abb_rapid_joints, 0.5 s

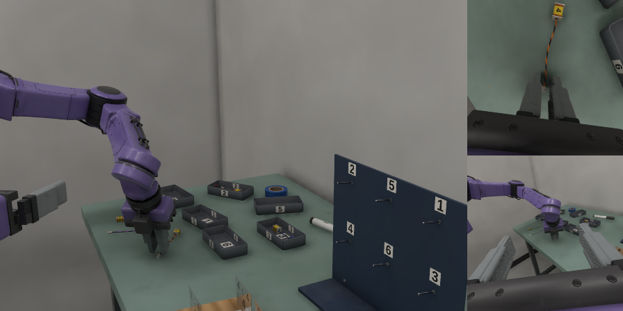R joints 122 44 37 93 55 -79 82, 507 -88 281, -15 99 -7, 99 15 3, 94. L joints 70 55 94 106 21 123 106, 466 306 24, -5 37 -93, 99 14 0, 16. Torso joints 779. Camera 1020 -601 510, -37 89 -27, 93 37 -3
T_ROB_R: MoveAbsJ [122.4,43.7,37.3,93.3,54.6,-79.1,82.1], vmax, fine, tool0;
T_ROB_R: g_MoveTo 94.0;
T_ROB_L: MoveAbsJ [69.7,55.3,93.5,105.6,21.2,123.3,106.4], vmax, fine, tool0;
T_ROB_L: g_MoveTo 15.8;
Set_torso [779.0];

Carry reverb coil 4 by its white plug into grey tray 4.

T_ROB_R: MoveAbsJ [122.3,43.7,37.3,93.3,54.6,-79.1,82.1], vmax, fine, tool0;
T_ROB_L: MoveAbsJ [68.6,55.1,93.4,105.0,21.1,121.9,106.8], vmax, fine, tool0;
